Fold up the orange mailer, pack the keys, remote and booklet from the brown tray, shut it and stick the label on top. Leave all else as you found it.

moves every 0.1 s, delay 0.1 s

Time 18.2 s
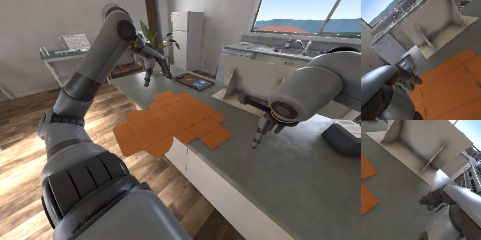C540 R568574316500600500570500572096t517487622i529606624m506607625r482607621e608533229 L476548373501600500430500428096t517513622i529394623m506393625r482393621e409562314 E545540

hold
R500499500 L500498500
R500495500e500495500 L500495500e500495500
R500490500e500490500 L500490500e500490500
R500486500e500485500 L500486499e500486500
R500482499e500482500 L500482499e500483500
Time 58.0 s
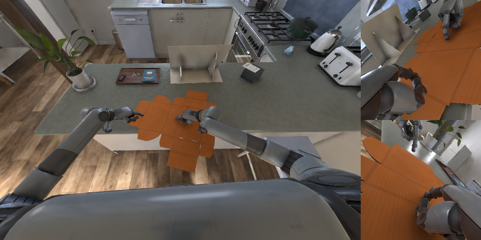C557 R507660346484598510419481555000t536577594i530611620m506540565r487537559e597599268 L425651342509599511431514429000t535423594i530390621m506460564r487462560e390596234 E496557

L464501468
L472509476
L484520486
L493524495
Ri500498501 L498521499
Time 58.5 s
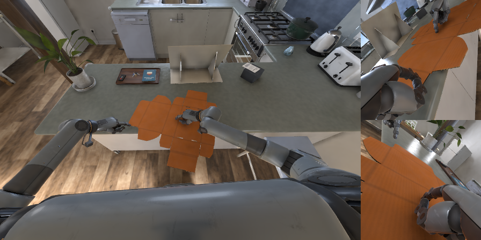C557 R508660347485598510419481555000t536577594i530610620m506540565r487537559e597599268 L409655327509599509431513429000t535423594i530390621m506460564r487462560e386590222 E496557

L500513501
hold
hold
Li500501500
hold
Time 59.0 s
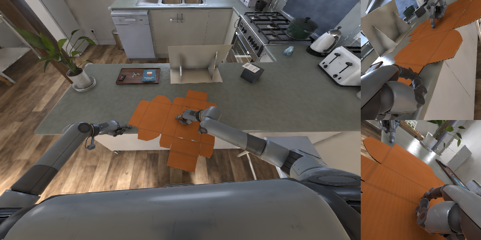C557 R507660347485598510419481555000t536577594i530610620m506540565r487537559e597599268 L408661327509599510431514429000t535423594i530389620m506460564r487462560e387592222 E496557

L507503501i500502500
R501503499 L516504503
R502503499 L515505512
R503503501 L506504522i500503501
R503503502 L500504530i500501501
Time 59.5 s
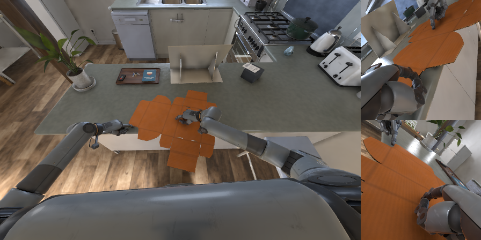C557 R508660346485598510419481555000t536577594i530611620m506540565r487537559e598599268 L413661329510599510431514429000t535423594i530390620m506460564r487462560e388593224 E496557

R502503504i500497501 L498504535
R502503504 L499504539
R503503503 L502504541i500502502
R504503503 L506504542499497502500
R504503504i500496502 L510504542499494502500
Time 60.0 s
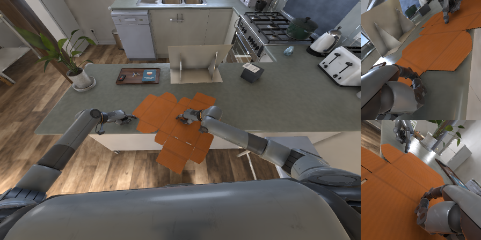C557 R509660347485598510419482555000t536577594i530611620m506540565r487537559e598598269 L413661348510599510431514429000t535423594i530389620m506460564r487462560e392597242 E496557

R504503504 L514505541500490501500i500503501
R503503504 L518506541501488500500i500503501
R503503504 L522507540502487499500i500503501
R504503503 L527508540503487499500i500501500
R504503503i500497501 L530508538503487499500
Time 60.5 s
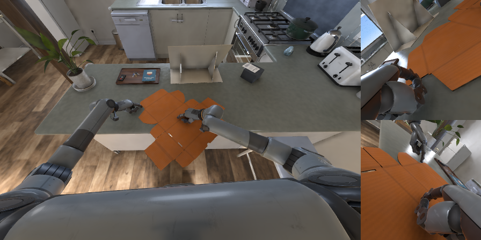C557 R511660349485598510419481555000t536577594i530611621m506540565r487537559e599597270 L421661369511598514444518419000t535423594i529392622m506460564r487462560e401600258 E496557

R504503504 L533508537503488500500
R504503504 L535507535503489500500i500498499
R504503504i500497501 L537507533502490500500i500497499
R504503504 L537506531502490500500
R504503505 L537505530502491500500i500498499
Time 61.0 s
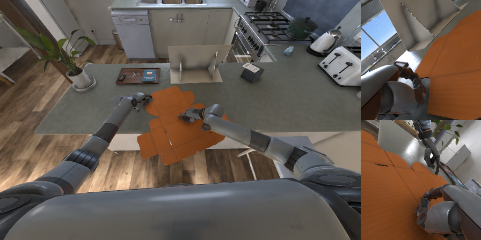C557 R513660350485598510419481555000t536577594i530610621m506540565r487537559e600596270 L438663388511597524463526411000t535423594i529391621m506460564r487462560e418603270 E496557

R504503506i500497501 L536505528502492500500
R504503507 L536504526502492500500
R504503507 L534503523502494501500
R503503507 L531503521502496501500i500501501
R502503505 L522503514
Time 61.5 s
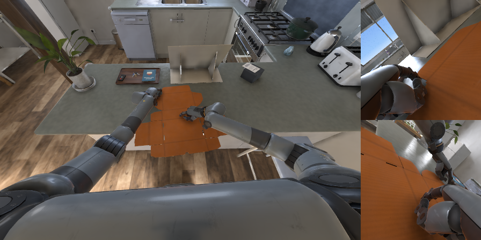C557 R514659353485598510419481555000t536577594i529610621m506540565r487537559e600595272 L457664402508595529476530408000t535423594i530389620m506460564r487462560e439600282 E496557

L511502506500499501500i500502501
hold
Ri500497500 L501502500499500500500
Li500503501
Ri500498500
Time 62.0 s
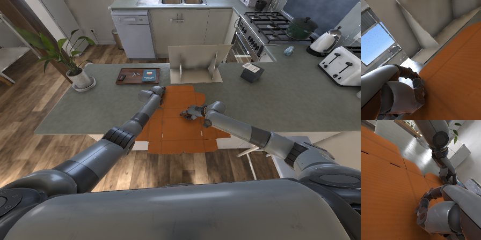C557 R515659354485598510419481555000t536577594i529609621m506540565r487537559e600594273 L463664406507595531479532408000t535422594i530388620m506460564r487462560e446596287 E496557

Ri500498501
R501492499i500498501 L501489497i500503502
R503477499499499499500 L501472494
R514474496499497499500i500500501 L502467480499500501500i500501501e476523472
R528483491500494500500i500502500 L506476462498500501500i500499499e466526463
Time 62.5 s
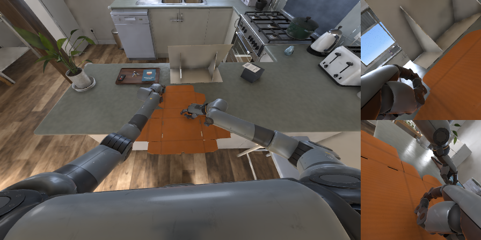C557 R516654353485598509418482554000t536577594i529608621m506540565r487537559e602592272 L463656403507595530479531407000t535422594i529391622m506460564r487462560e444600282 E496557

R537494488500492500500 L509486450498500500500e466524459
R541499487499491500500 L511490448498500500500e476520458
R542502488499491500500 L510491449497500500500e486517458
R541503488500491500500 L509491450
R529502491500493500500 L508491449498500500500
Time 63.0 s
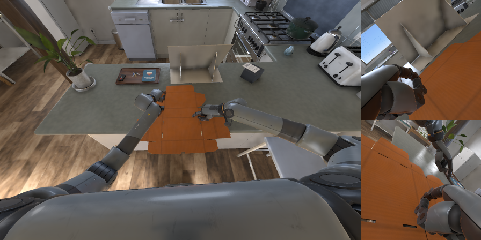C557 R537652347484599507411483541000t536577594i529610621m506540565r487537559e614577269 L467649378506596527479528406000t535422594i530390621m506460564r487462560e430612260 E496557

R512500496 L508491449497500500500
R502500499 L508490450497500500500
R499500501499500500500 L508491450497500501500
L508491450
L509490450497500500500
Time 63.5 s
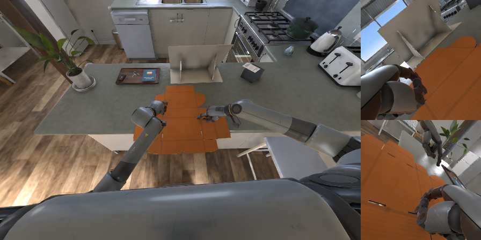C557 R542652346484598506409483537000t536577594i529610621m506540565r487537559e617573267 L472643350505597524479524405000t535422594i530390621m506460564r487462560e428618237 E496557

L509490450497500500500
L508491451
L506494465498500500500
R500500500 L502498486
hold
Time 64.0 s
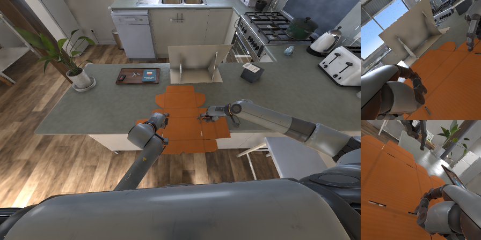C557 R542652346484598506409483537000t536577594i529610621m506540565r487537559e617574268 L476638327505598521479521405000t535422594i530390621m506460564r487462560e428617217 E496557

hold
hold
hold
L501500498
L501499497
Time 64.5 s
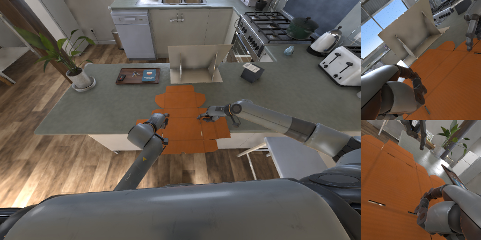C557 R542652346484598506409483537000t536577594i529610621m506540565r487537559e617573267 L476638327505598520479521404000t535422594i530390621m506460564r487462560e428617217 E496557

R501500500 L501499497
L501500498
R500500499
hold
hold
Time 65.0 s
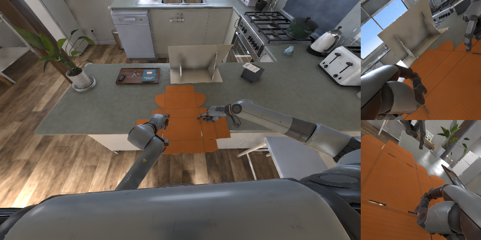C557 R542652345484598506409483537000t536577594i529610621m506540565r487537559e617573267 L476638326505598520479521404000t535422594i530390621m506460564r487462560e428617216 E496557

hold
Lt500507508m500500504
Lt497528524i500502502m500498525r501503514
Lt491554531i499505503m500473552r500490545
Lt486575522m500441554r497453560
Lt486557509i500502502m500442535r495436547
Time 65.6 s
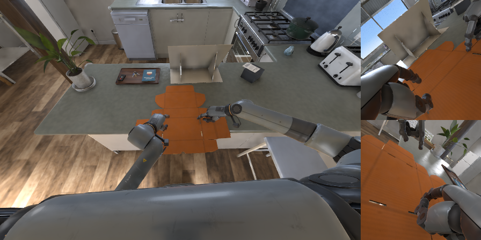C557 R542652345484598506409483537000t536577594i529610621m506540565r487537559e617573267 L476638326505598520479521404019t531458622i529393623m506451604r488463590e428617216 E496557

Lt489540497m500462510r495441518
Lt494520495m500481499r497469500
Lm500489499r499486497
hold
hold
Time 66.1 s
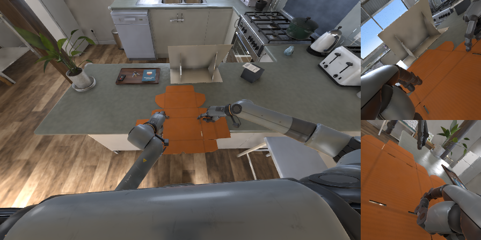C557 R542652345484598506409483537000t536577594i529610621m506540565r487537559e617573267 L476638326505598520479521404096t518512622i529395624m506394625r482395621e428617216 E496557

hold
R500509500 L516501484504503499500t499489502i500505501m500505500r500505500
R500518500 L530502470507505498500t499483502i499510501m500510500r501511500
R500519499 L523501477t500483502i499511501m500512500r501512500e503495479
R501516499 L509500491t500487500i499508499m500512500r501512500
R500516500 L501500500t500488500i499508499m500512500r501512500
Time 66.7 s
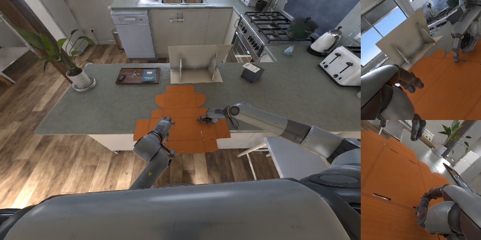C557 R542658346484598506409483537000t536577594i530610621m506540565r487537559e615577268 L485639318507596526475527407078t517498624i528405626m506402625r483403621e430615208 E496557

R499515501 Lt500494500i499509500m500512500r501512500
R500513500 Lt500495500i499510500m500511500r500505500
L502501499501500500500t501488499i500503500m500501500r500502500
L516504487504502499500t500499500m500501500r500502500
R500509499i499494503 L531507473507503498500t500501500i500501500m500501500r500504500
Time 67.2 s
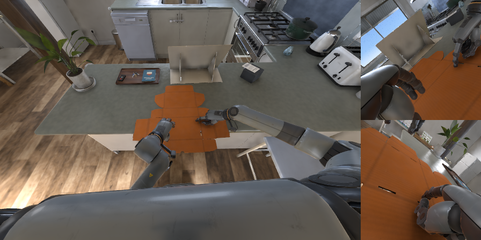C557 R542661347481598508409479537000t536577594i530616618m506540565r487537559e614580268 L485639318507596527475528407051t517486624i527418625m506418625r484416621e430615208 E496557

Ri499493503 L538509467508501498500t500490498i499510499m500507499
Ri499492503 L540512468509499497500t500502500i500502500m500502500e529484461
Ri499491504 L539518471509498497500i500501500m500501500e520487472
Ri499491504 L536523475507498497500e505494490
Ri499490504 L524529484504499498500e492503506
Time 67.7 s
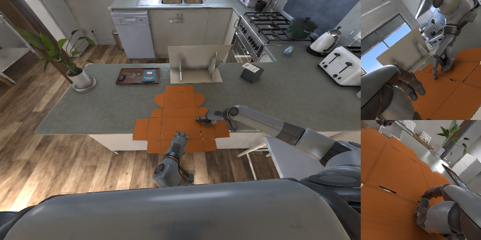C557 R542661347480598508410479537000t536577594i530616618m506540565r487537559e613580268 L505644302510590541476543413046t517483623i527421625m506420625r484420621e441608190 E496557

Ri499489504 L510533494502500499500e489507513
Ri499488505 L502529505501500499500
Ri499488504 L499520513
Ri499488504 L499511519
Ri499486505 L499501522499499500500e503508516
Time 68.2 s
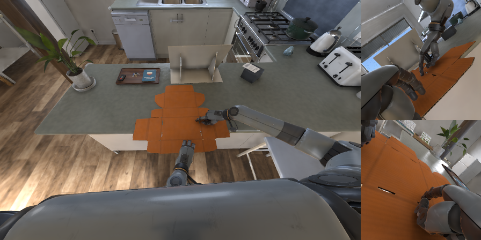C557 R542661346480598508410479537000t536577594i530614619m506540565r487537559e614580268 L512658299512588546478547415049t517486624i527420625m506420625r484420621e439611196 E496557

Ri499487505 L499489519495496501500e508506512
L498480513490494502500e515504508
Ri499486505 L498477513486492503500e519506512
Ri498485505 L499477517484491503500t500496500e521509522
Ri498484505 L500479521484491502500t500493500e522509531
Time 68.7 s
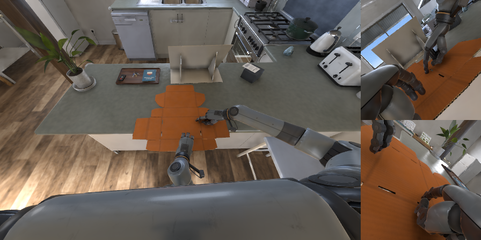C557 R542660347480598508410478537000t536577594i530613619m506540565r487537559e614580268 L511653307506594535485535408055t517492624i527420625m506420625r484420621e444614203 E496557

Ri498483505 L499483525484491502500t501490500e523508536
Ri498482506 L498488529484491502500t502487500e524507542
L498492531485492501500t502485500e522505544
Ri498482505 L499496530489494500500t502486500e513503542
Ri498482505 L499499527493495500500t502488500e505502537
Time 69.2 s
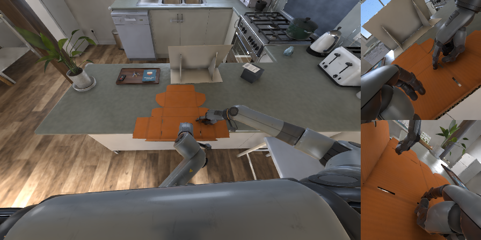C557 R541661347480598508410479538000t536577594i530612620m506540565r487537559e614580268 L509645318500600507500507400053t516490623i527420625m506420625r484420621e455618222 E496557

L498500518496497501500e501501524
Ri498482505
Ri498482505 L500501504500500500500t501492499
hold
Ri498481505 Lt500494499
